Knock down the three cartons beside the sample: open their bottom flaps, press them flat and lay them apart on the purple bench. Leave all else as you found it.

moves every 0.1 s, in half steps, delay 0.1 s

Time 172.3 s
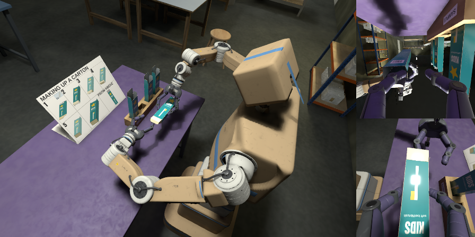C551 R502700426464576446411490545046t500469646i500532647e575645490 L479701410544512589410500544039t500528646i500473646e490675310

L489498469e494484499
L500496457e501498476
L516496448
L530496451
L532494462
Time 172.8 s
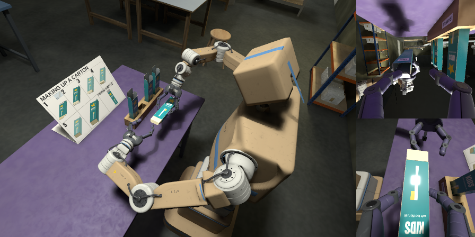C551 R502700426464576446411490545046t500469646i500532647e575645490 L480701400543512589410500543054t500536646i500465646e492678300

L524496479
hold
hold
hold
hold
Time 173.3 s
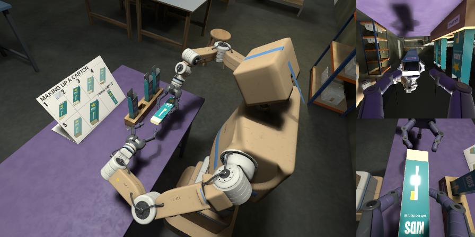C551 R501700426464576446411490545046t500469646i500532647e575645490 L483701397543512589410500544054t500536646i500465646e493680296

hold
L504496499
hold
L504498499
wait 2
R492508488503500501500 L495500489494500502500
R480520477 L486504476485502503500
R461536459503500498500 L468518456479502504500
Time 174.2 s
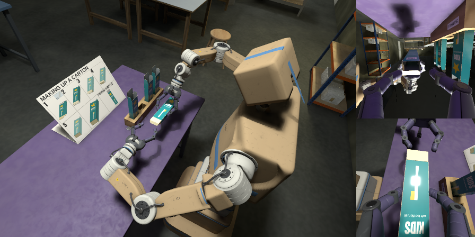C551 R499702424464577446411490544046t500469646i500532647e572646488 L482702395544516588410501544055t500536646i500465646e492678296

R447548446505500497500 L455530444477502506500
R439556437508500497500 L448534436473504506500
R439558437509500499500 L448532434470504506500
R440556439509502499500 L450530437468504507500e473424542
R443556440506502498500 L452532436468504507500
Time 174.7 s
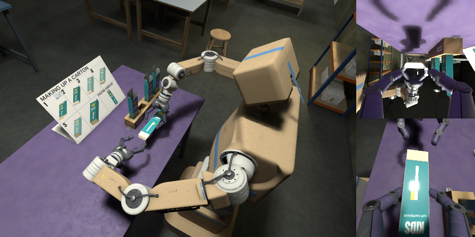C551 R484717408467581451410490543046t500469646i500532647e555651469 L468712379545538581411508545055t500536646i500465646e485662300

R450554447506502498500 L459528443467504508500
R459554457 L469524453465502509500
R473550470504500502500 L483522468466504511500
R486544486504500502500 L495518482470504508500
R497530495 L504508492473504506500
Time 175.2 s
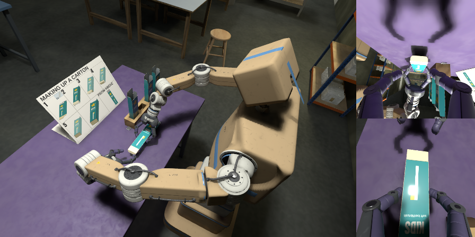C551 R474731398469583453410490543046t500469646i500532647e547656448 L459720367544562565412515545055t500536646i500465646e483652309

R502520499t500507499i500489498 L509500496477502506500
R501506502t500502500i500496500 L512496499486502504500
R499500503t500499500i500501500 L510496501
R499500503t500497500i500503500
R499500503t500496500i500504500
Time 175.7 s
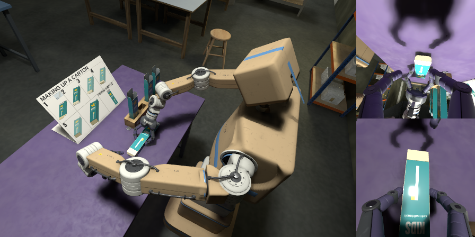C551 R473734399468583454410490543051t500466646i500534647e546658445 L460720366543570558412518544055t500536646i500465646e483649311

Ri500503500
Rt500497500
hold
Rt500499500
hold
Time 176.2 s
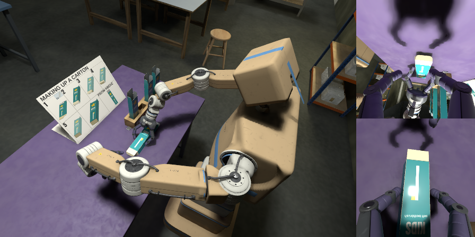C551 R472734399468583454410489543058t500462646i500537647e546658445 L460720367543570558412518544055t500536646i500465646e483649311

hold
hold
L510496501
hold
hold
hold
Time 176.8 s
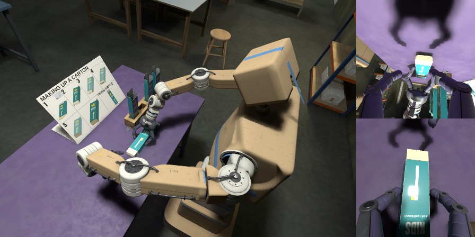C551 R472734399468583454410489543058t500462646i500537647e546658445 L460720367543570558412518544055t500536646i500465646e483649310

R519480511486502500500 L508496502
R532462519474502498500 L509498506
R546462518476500492500e523498567 L512502511
R553472503483500485500 L513504513
R553484493488500482500 L513506513
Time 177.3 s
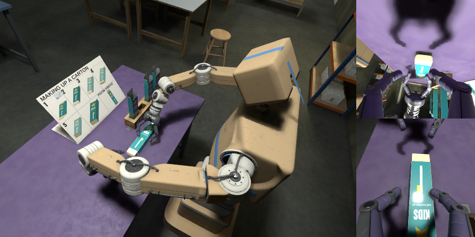C551 R480728401472577442411501545058t500462646i500537647e551658459 L461721369543570558412518544055t500536646i500465646e483650311

R549496494491498482500 L514510514
R531506499495498489500 L517512518
R509512503 L516510520
R494514506499500498500 L514508517
R488518508 L513506513
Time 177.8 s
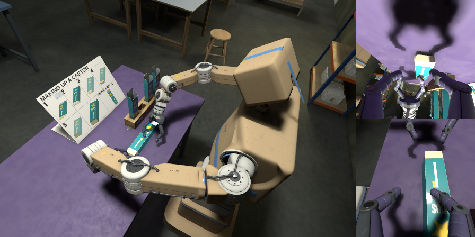C551 R485729401478576439411510545059t500462646i500538647e552659460 L463725373543570558412518544055t500536646i500465646e483653313

R488520508 L510504508
R488518508i500499500 L509502506
R494516506 L509512506
R499514503 L511524505
R502512503 L509530503
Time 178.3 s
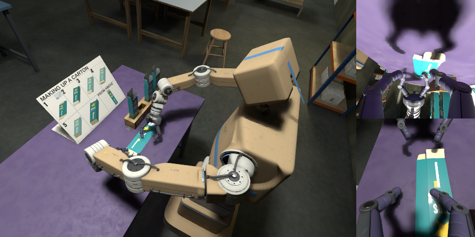C551 R482735402479576439411511544058t500462646i500537647e549661453 L464729375543570558412518544055t500536646i500465646e484655315

R503506501 L508526502
L504520499
R507504500i500502501 L503516498
Ri500503501 L503512498
R509504499 L503508498
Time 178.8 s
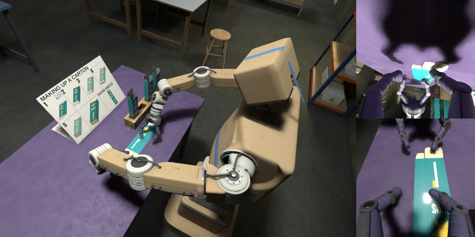C551 R481735402478576439411510545055t500462646i500535646e549661453 L464735375543569558412518544054t500536646i500465646e486659318

Ri500504501
Ri500504501
Ri500504502 Lt500502501
Ri500505502 L508502497
Lt500503501
hold
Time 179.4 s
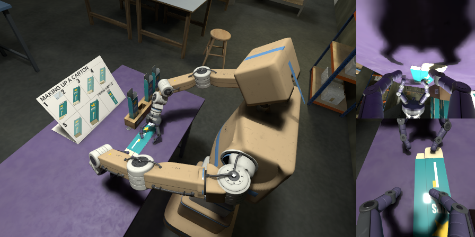C551 R481735402477576439411509545056t500462646i500535646e549661453 L464735375542569558412516544053t500534646i500465646e486659318

R507502500i500506502 Lt500504501
R507490500 L508498497
R507474503502498499500i500507501 L507490496e500498507
R509454513512490504500i500504500 L505474497t500504501
R512442528523480509500i500498499 L505460497502500499500
R516448545534470515500i500496499 L511450498504500499500t500499500
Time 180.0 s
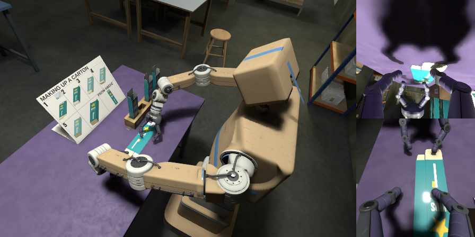C551 R482729405479579443409505541062t500462646i500541648e549655457 L463732375542570558412517544057t500538647i500465646e485657317

R517460558545460520500 L514446500508498497500
R519470564551456522500 L522450507514498496500t500498499
R517470565553456522500e500432507 L529458514522498493500
R517472565552458520500 L533466521526498492500
R517472565552458520500 L534468523529498493500
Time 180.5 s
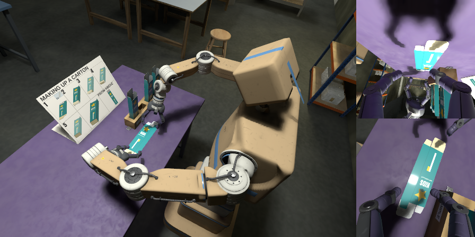C551 R485721421478593471403477502058t500463646i500538647e550638462 L467721377544561567412515545055t500536646i500465646e484658305

R520472566552456523500 L536470524529498493500
R520472566552456523500 L537470526529498493500
R518474567552456523500 L535472527530498492500
R517476565551458522500 L533472524530498492500
R518474567553458522500e518464517 L534472525530498492500
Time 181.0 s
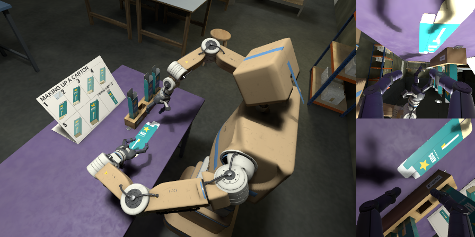C551 R489714439462592504418468452058t500462646i500538647e555627468 L475713384546539580412509546055t500536646i500465646e487668296

R520474566553458522500e522464519 L534472525529496493500
R520474566552456523500 L534472525528496491500
R518478567551458522500 L531474525528496491500
R512484564548462521500 L528476524526498492500
R505492557539466519500e536528550 L525478519523498494500
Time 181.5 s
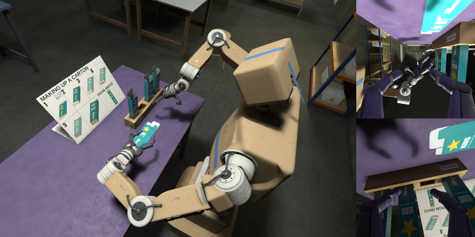C551 R492708457439575524450487415058t500462646i500538647e562622476 L482706391545514588411503545055t500536646i500465646e493678293

R492504546528476513500e533546550 L522482514518498495500
R482514534517486508500e522552536 L518486512514498496500
R482516519511494505500 L513490508511498498500
R485514510 L508492504
L506494501
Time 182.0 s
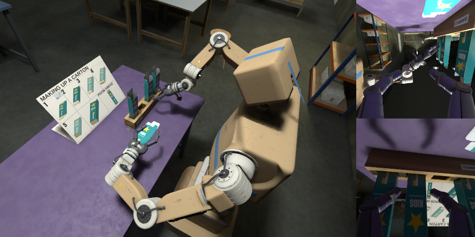C551 R488711466429564528464501407058t500462646i500537647e567631483 L486703394544501590410500544055t500536646i500465646e496683293

L504496499502500499500
R502498499
hold
hold
hold
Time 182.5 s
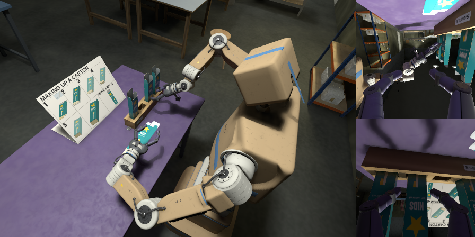C551 R487711467428564528464500407058t500462646i500537647e566631483 L486702394544500590410500544055t500536646i500465646e496683293

L502496499
R501498497
L502498499
L502498499
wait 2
R492506503
R483514507t500501500i500499500
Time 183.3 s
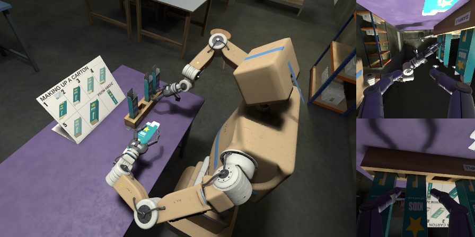C551 R487711466428564528464500407058t500462646i500537647e566632483 L486702394544500590410500544055t500536646i500465646e496683293

R475520509t500504499i500493499
R472522509t500501500i500499500
R475520509t500504499i500494499e492530496
R479516509t500504500i500495500e497532499
R487512506i500495500e497524502
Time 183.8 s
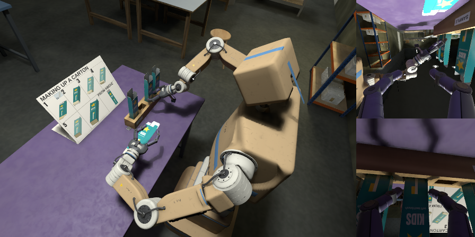C551 R480717469429564528464501407051t500466646i500533646e564638481 L486702394544500590410500544055t500536646i500465646e496683293

R493506504t500501500i500499500
Rt500504500i500494499
Rt500507499i500489498
R502498499t500509498i500487497
Rt500510498i500486497
